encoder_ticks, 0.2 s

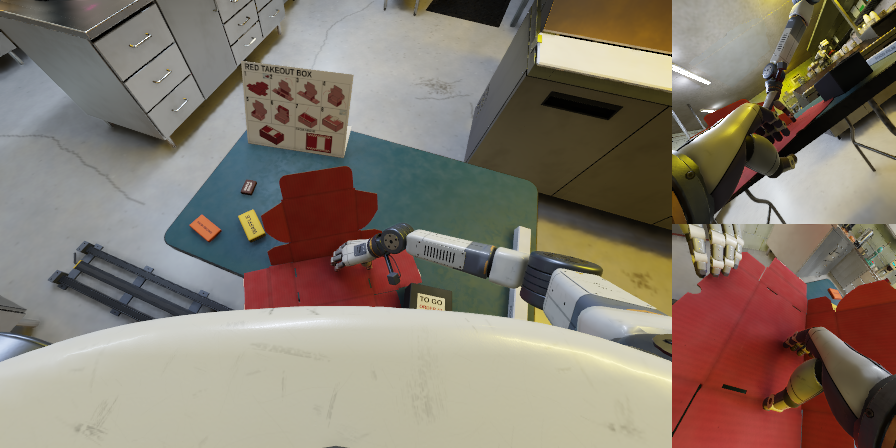R joints 32 32 -81 81 79 -35 -59, 378 -54 767, 2 2 -100, -2 100 2, 90, tips 16 -5 124, 21 99 125, 3 103 126, -12 99 122, -28 99 105. L joints -33 11 -29 67 -11 54 -1, 176 26 757, 59 -49 -64, -50 40 -77, 31, tips 15 -24 124, 21 -70 125, 4 -69 125, -12 -71 122, -28 -72 109. Torso joints 870. Base. Head 0 62. Camera 113 0 1562, 47 0 -88, 0 -100 0
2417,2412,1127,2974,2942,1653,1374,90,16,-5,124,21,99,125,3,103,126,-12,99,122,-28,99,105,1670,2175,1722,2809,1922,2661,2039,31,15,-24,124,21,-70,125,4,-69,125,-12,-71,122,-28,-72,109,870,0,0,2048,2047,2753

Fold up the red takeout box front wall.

2415,2403,1125,2957,2939,1652,1380,75,15,-2,124,21,98,125,4,98,125,-12,99,122,-28,100,105,1670,2173,1721,2809,1922,2660,2038,31,15,-24,124,21,-70,125,4,-69,125,-12,-71,122,-27,-72,109,870,0,0,2048,2047,2753
